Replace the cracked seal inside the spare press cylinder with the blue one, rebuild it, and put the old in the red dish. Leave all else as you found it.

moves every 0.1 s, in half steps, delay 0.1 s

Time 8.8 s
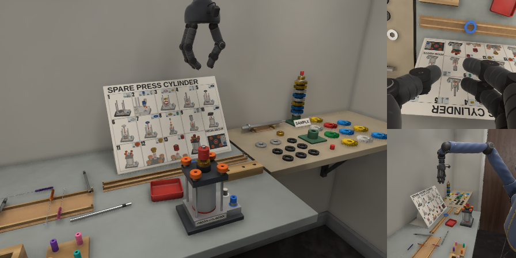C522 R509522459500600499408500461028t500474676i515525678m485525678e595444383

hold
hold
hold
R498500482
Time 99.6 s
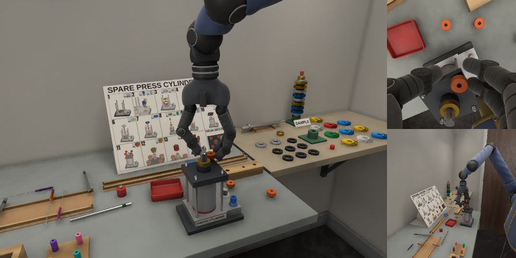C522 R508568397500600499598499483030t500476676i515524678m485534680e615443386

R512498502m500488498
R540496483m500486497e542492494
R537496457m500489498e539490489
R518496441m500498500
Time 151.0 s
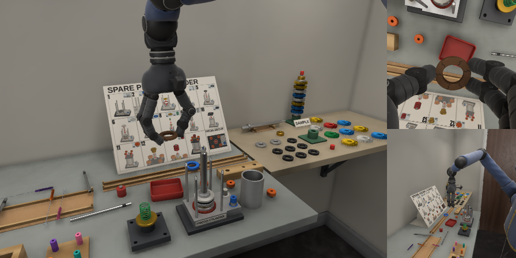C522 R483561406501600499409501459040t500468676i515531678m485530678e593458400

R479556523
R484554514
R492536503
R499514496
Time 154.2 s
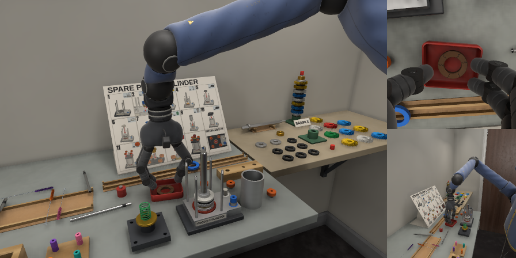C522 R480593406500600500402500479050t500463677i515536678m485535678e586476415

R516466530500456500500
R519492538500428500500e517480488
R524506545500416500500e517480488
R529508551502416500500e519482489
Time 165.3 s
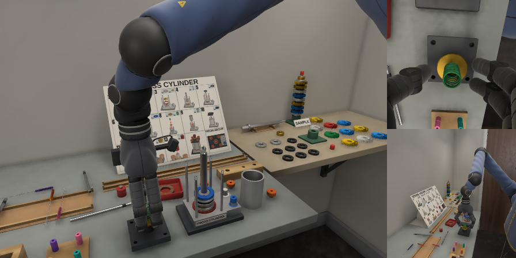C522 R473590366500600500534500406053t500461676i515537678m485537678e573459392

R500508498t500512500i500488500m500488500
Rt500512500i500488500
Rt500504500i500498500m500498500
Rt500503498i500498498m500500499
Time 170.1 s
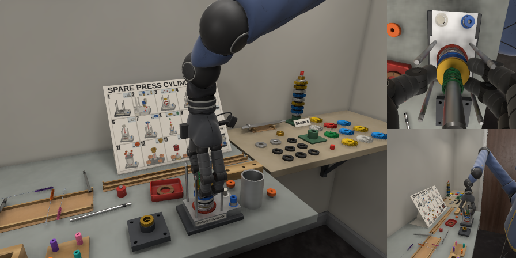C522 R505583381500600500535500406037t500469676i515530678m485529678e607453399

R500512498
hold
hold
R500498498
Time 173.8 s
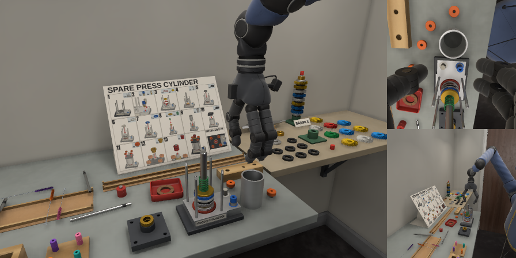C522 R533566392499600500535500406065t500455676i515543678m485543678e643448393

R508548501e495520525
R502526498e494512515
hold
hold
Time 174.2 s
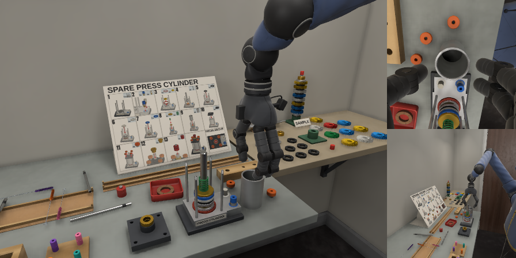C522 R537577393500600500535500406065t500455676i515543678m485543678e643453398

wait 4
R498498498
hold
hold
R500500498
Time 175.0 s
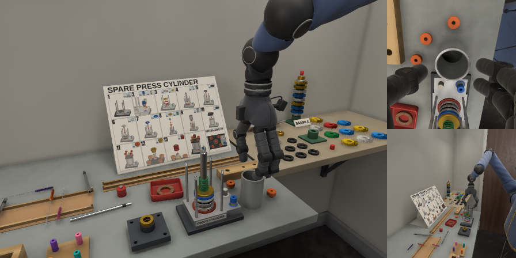C522 R537577393500600500535500406065t500455676i515543678m485543678e642452398

R500508498
R500518498
R500532498
R499544496
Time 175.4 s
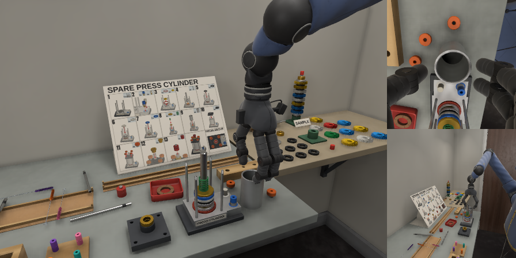C522 R537580393500600500535500406065t500455676i515543678m485543678e642453399

R499548496e481520525
R500544498e483516520
R500532498
R499520496500500500500t500504500i500496500m500496500
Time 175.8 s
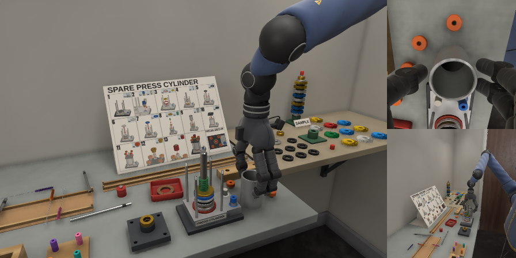C522 R537591393500600500535500406065t500455676i515543678m485543678e638457404

R499508496t500512500i500488500m500488500
Rt500512500i500488500
Rt500511500i500489500m500489500
Rt500507498i500495498m500497499
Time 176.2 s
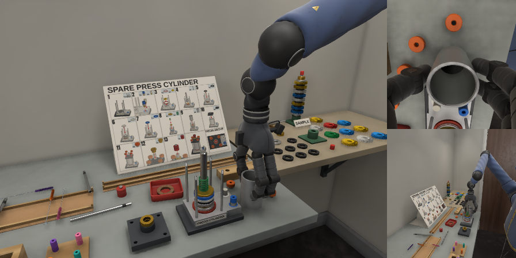C522 R537593393500600500534500406051t500462677i515536679m485535678e636458406

Rt500516494i500488496m500491497
Rt500524491i500482494m500485495
Rt500523493
R500498498t500524493i500479495m500482496
hold
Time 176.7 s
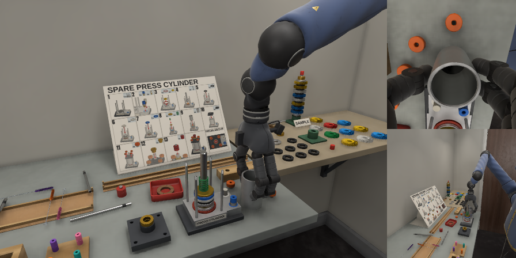C522 R537593393500600500535500406048t500465676i515536678m485535678e636458406

hold
R498484498
R498466498
R499442496
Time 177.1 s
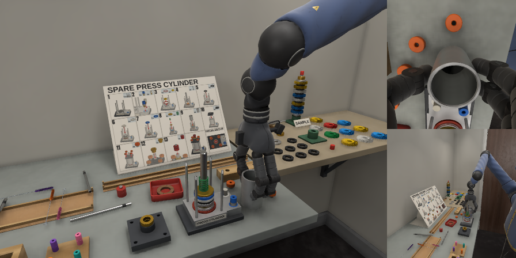C522 R537592393500600500534500406048t500465676i515536678m485535678e637458406

R499422496e530472464
R498402498e532464451
R492390497e527462446
R481386492e513462446
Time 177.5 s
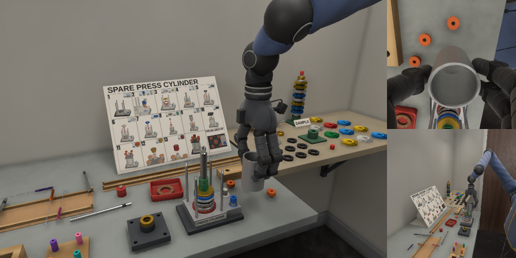C522 R537576393500600500535500406048t500465676i515536678m485535678e643452398

R464390487e491462449
R443402477e464462454
R423414470e440464459
R411430465e425470466
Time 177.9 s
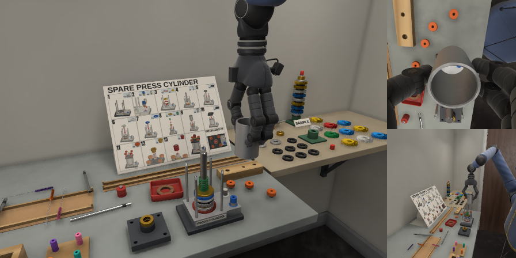C522 R530553391500600500535500406048t500465676i515536678m485535678e641443386

R406446464e419478470
R415468465e425488482
R430490471e437496494
R459510483
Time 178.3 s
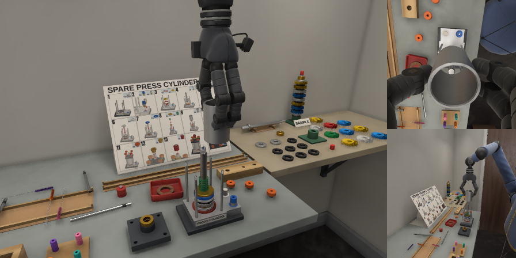C522 R511541383501600500534500406048t500465676i515536678m485535678e624438379

R485522492
R497518496
hold
hold
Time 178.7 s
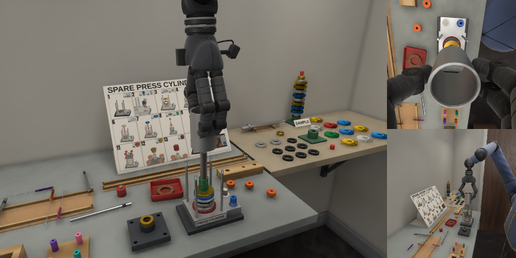C522 R505545381500600500535500406048t500465676i515536678m485535678e618439381

hold
hold
R500510498
R500526498
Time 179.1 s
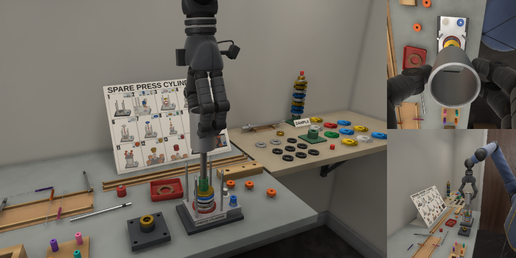C522 R505545381500600500535500406048t500465676i515536678m485535678e618439381

R499546496
R499562496500498500500e486524534
R499576496e483528539
R499582496e479532543
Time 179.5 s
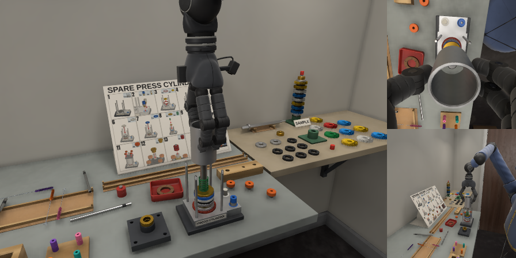C522 R505555381500600500535500406048t500465676i515536678m485535678e616443386

R500570498e481528539
R500552498e486522530
R499534496e491518521
R499526496e494514515
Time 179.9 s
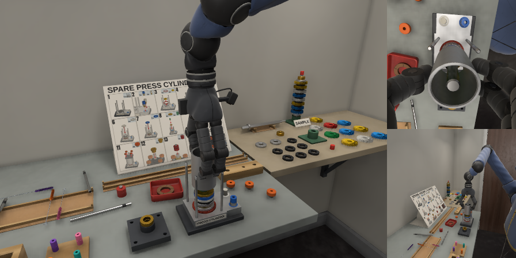C522 R505570381500600500535500406048t500465676i515536678m485535678e612448394

R500522498
R500522498
R499524496
R497528496
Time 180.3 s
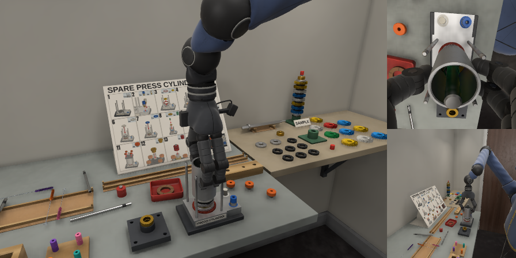C522 R506576381500600500535500406048t500465676i515536678m485535678e610451396

R499526496
R500522498
R500516498
R500512498
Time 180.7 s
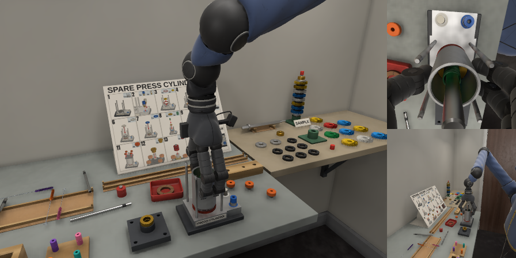C522 R505582381500600500535500406048t500465676i515536678m485535678e608453399

hold
hold
R499500496t500519495i500483496m500485496
Rt500507499i500493499m500494499
Rt500499500i500501500m500501500
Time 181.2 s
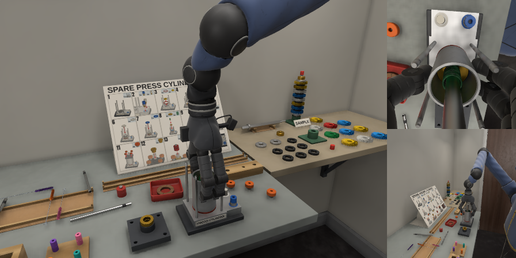C522 R505584381500600500535500406048t500464676i515536678m485535678e607454400

Rt500499500i500502500m500502500
Rt500498499i500504500m500504500
Rt500497499i500504500m500505500
Rt500494500i500505500m500507500
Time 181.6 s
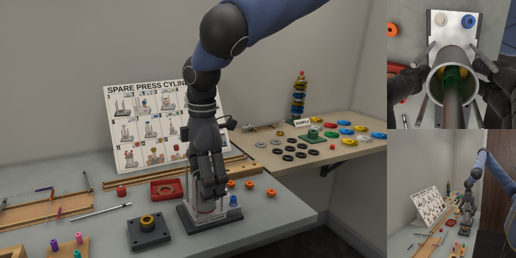C522 R505584381500600500535500406054t500461676i515538678m485537678e607454400

Ri500504500
R498498498
hold
R500496498
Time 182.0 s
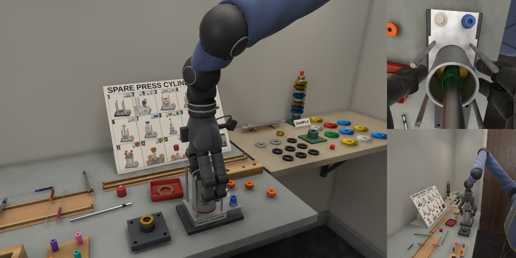C522 R505584381500600500535500406065t500455676i515543678m485543678e607454400

R500484498
R498466498e512484484
R497444496e519474475
R499428496t500496500i500504500m500504500e524472471
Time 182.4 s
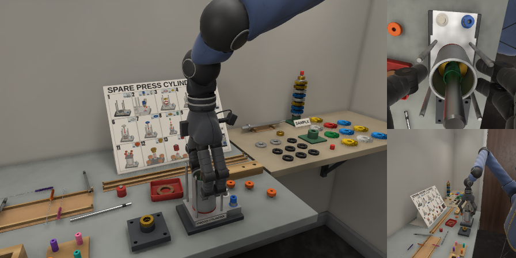C522 R505580381500600500535500406065t500455676i515543678m485543678e608453399

R500422498t500488500i500512500m500512500e526474468
R494424497t500485500i500515500m500515500e518474467
R465442482t500489500e482480470
R431466465e438490474
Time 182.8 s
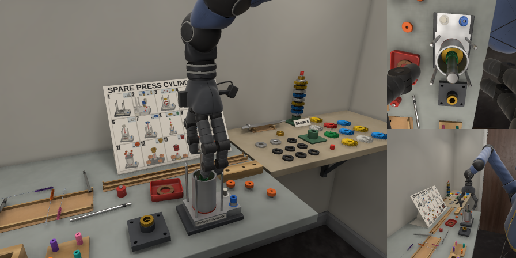C522 R504563381499600500535500406089t500443676i515555678m485555678e614446391

R403494452m500502500e404502478
R390518448e389512484
R399548453e389526497
R416572457e396540508
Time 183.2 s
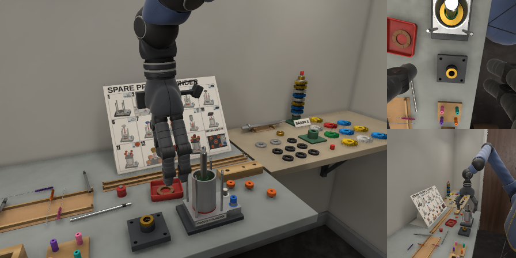C522 R483564371501600500535500406096t500440676i515558678m485559678e595446386

R443588469e420546523
R470590484e446546531
R491572493e468538530
R499550496e483526524
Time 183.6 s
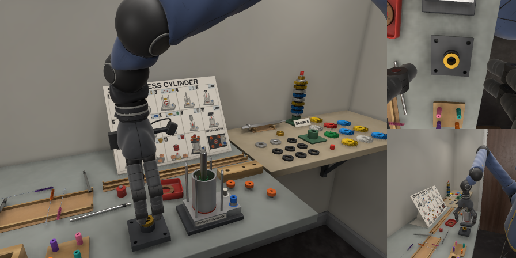C522 R473582366501600500535499406096t500440676i515558678m485559678e576454388

R502524498
hold
hold
hold
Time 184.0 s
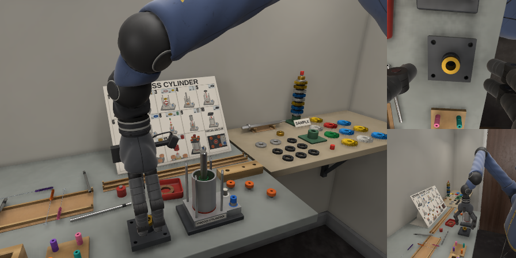C522 R473587366500600500535500406096t500440676i515558678m485559678e574457391

R500508498
R500518498
R498534498500502500500
R498542498
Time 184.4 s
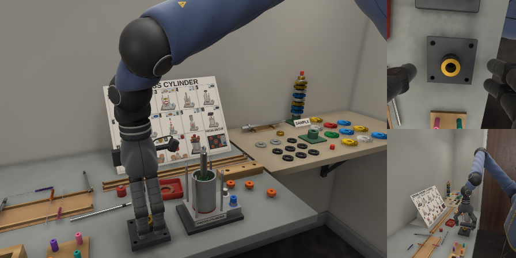C522 R473590366500600500535500406096t500440676i515558678m485559678e573458392

R500544498
R500540498
R500532498
R499520496t500505500i500495500m500495500e490508503
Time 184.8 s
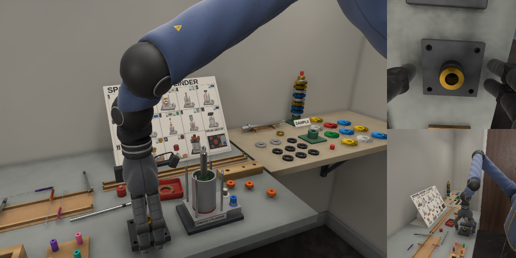C522 R473600366500600500534500406096t500440676i515558678m485559678e569464395

R500508498t500513500i500488500m500488500
Ri500488500m500488500
R500500498t500511500i500488500m500488500
Rt500503500i500497500m500497500
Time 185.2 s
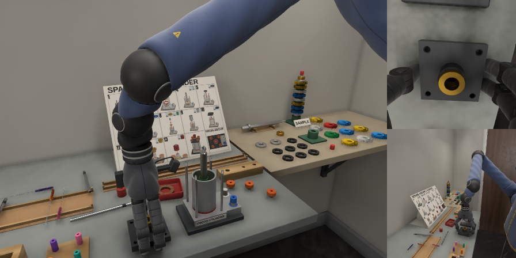C522 R473602366500600499534499406080t500448677i515550678m485551678e568464396

Rt500513498i500490499m500491499
Rt500523496i500484498m500484498
Rt500525496i500481498m500482498
Rt500526496i500479498m500479498
hold
Ri500479497
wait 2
R500486498
R500468498
R500442498
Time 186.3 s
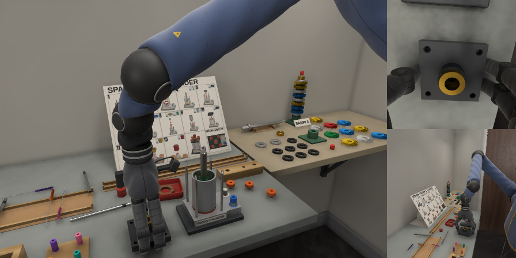C522 R473601366500600499534499406078t500450676i515550678m485550678e568464396

R500420498
R500398498e536454465
R500386498e539448457
R502382500e541450456
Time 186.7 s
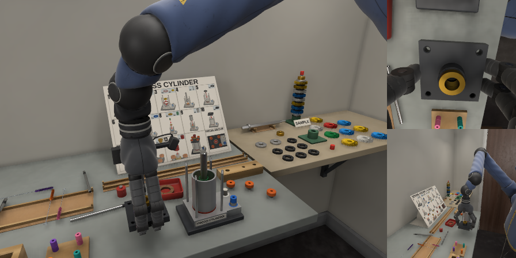C522 R473585366500600500534500406078t500450676i515550678m485550678e575457391

R508384503e543454460
R532394514e560458468
R556408525
R579436534
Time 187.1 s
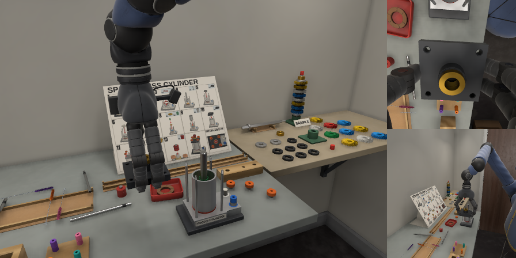C522 R476561367500600500535500406078t500450676i515550678m485550678e587446382

R592462540
R590484541e588490513
R577494534e574494508
R555496521e551498505
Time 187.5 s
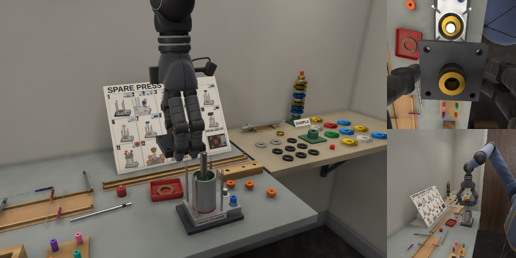C522 R495552376499600500534500406078t500450676i515550678m485550678e608442384

R534496514502500498500e531500504
R515498506e512498500
R504498499
hold
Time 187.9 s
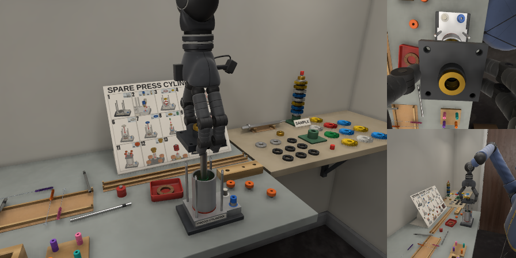C522 R504552380499600500535500406078t500450676i515550678m485550678e616442385

hold
R504506499
R508518501
R508526503
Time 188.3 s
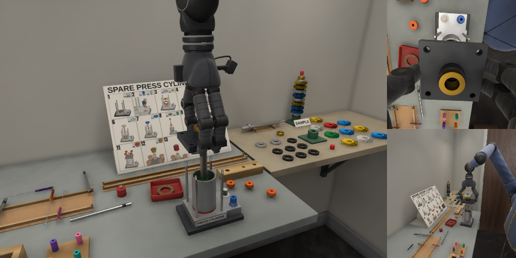C522 R504553380500600500535500406078t500450676i515550678m485550678e616442385

R504528501
R502530498
R499530496
R500530498e490512515
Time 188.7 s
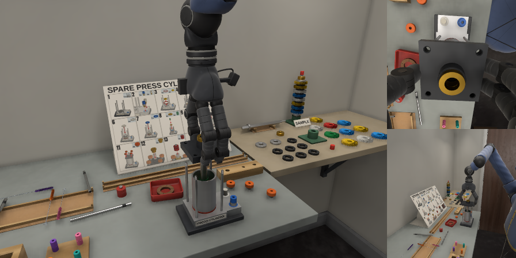C522 R506559381500600500535500406078t500450676i515550678m485550678e615444389

R500528498e492510513
R497526496e492512515
R499524496e492512515
R500526498e492512515
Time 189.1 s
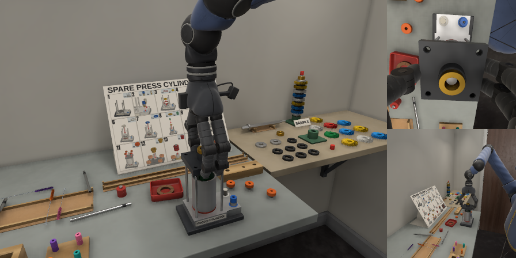C522 R505567381500600500535500406078t500450676i515550678m485550678e613447392

R500526498e492512515
R500520498e494512513
R500512498e495508511
Re499506506
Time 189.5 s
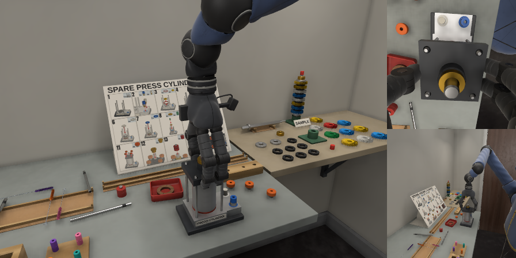C522 R505573381500600500535500406078t500449676i515550678m485550678e611449395

hold
hold
hold
R499500496t500520497i500484498m500485498
Rt500507500i500495500m500495500
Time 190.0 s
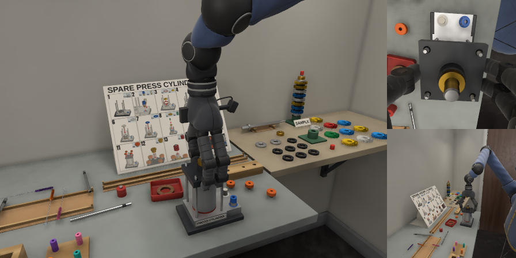C522 R505573381500600500535500406078t500449676i515550678m485550678e611450395

Rt500499500i500501500m500501500
Rt500498500i500502500m500502500
Rt500497500i500503500m500503500
Rt500497500i500504500m500504500
Rt500493500i500507500m500507500
hold
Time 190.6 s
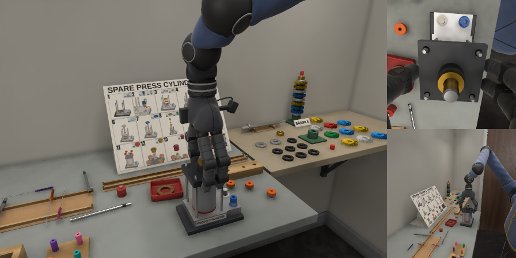C522 R506574381500600500535500406087t500445677i515554678m485554678e611450395

Rt500496500
Rt500499500
R498496498
R498482498
R500464498
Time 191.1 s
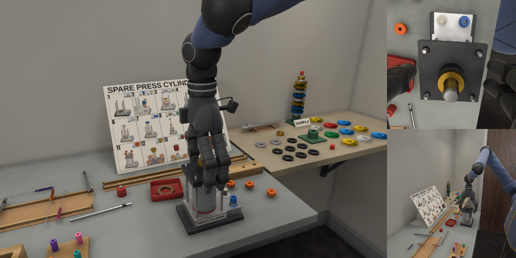C522 R505574381500600500535500406096t500440677i515558678m485558678e611450395

R504444499e523480477
R509434505500496500500e528474470
R520452515500472500500e533478475
R532482526500444500500t500505500i500496500m500496500e538486485
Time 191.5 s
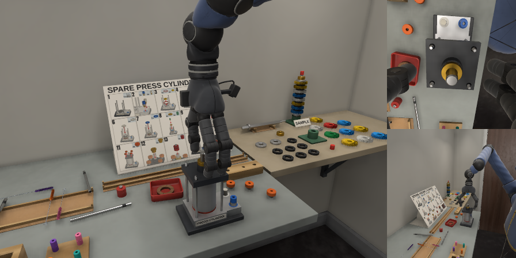C522 R507563382500600500536500407096t500440677i515558678m485558678e616445390

R545506536500426500500t500513500i500488500m500488500e543494490
R554516543500418498500i500488500m500488500e548496494
R558520545500416500500t500510500i500488500m500488500e548498494
R558520545502416500500t500511500i500488500m500488500
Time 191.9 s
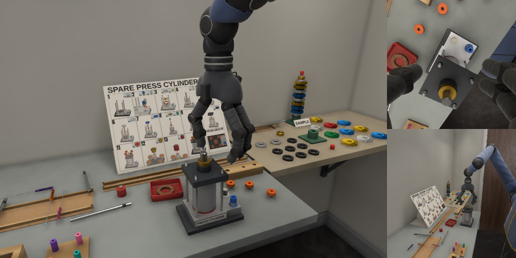C522 R516563389500600500577500436077t500450677i515549678m485549678e625443388

R554520541502416500500t500511500i500488500m500488500
R547522536502416500500t500512500i500488500m500488500e531498494
R540524531500416500500t500512500i500488500m500488500e523496493
R536528526500420500500t500505500i500497500m500497500e519504504
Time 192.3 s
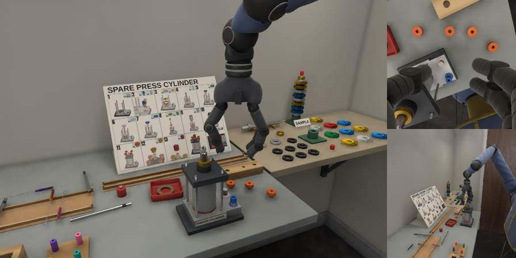C522 R528568399499600500600500495050t500463677i515536678m485536678e635443386

R536546528502436500500t500506498i500495499m500495499e525538549
R538564531502458500500t500503500i500497500m500496500e532570589
R532580526500480500500t500504500i500495500m500495500e519568584
R520582514t500503501m500496500e498548559
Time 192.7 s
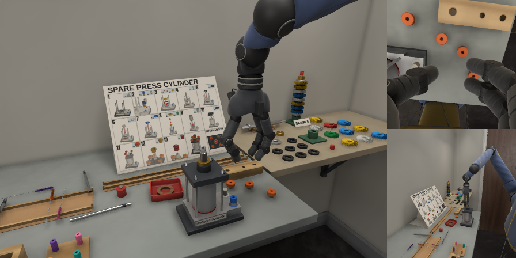C522 R536578406500600500591501542035t500471676i515529678m485529678e641450396

R508564503t500507498i500494498m500494498e487530536
R502540498t500501500i500498500m500499500e489520524
R499518496502500500500t500507498i500495499m500495499e494512513
Rt500498501i500501501m500501501e499508506
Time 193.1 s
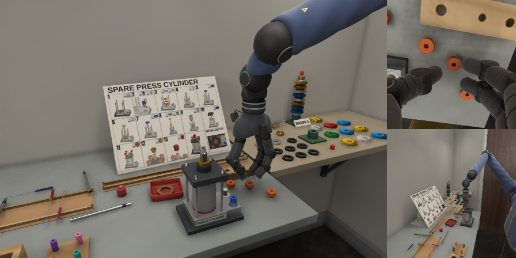C522 R539593408500600499590500544024t500476675i515523677m485523677e639457404

hold
hold
R500506498
R500514498
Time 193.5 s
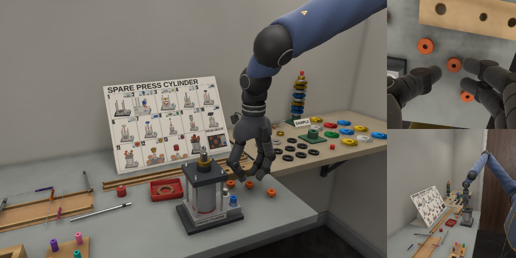C522 R539594408500600500590500544026t500475676i515524678m485524678e639458405

R500522498m500501500
R498526498
R500524498
R500518498t500503500i500497500m500496500
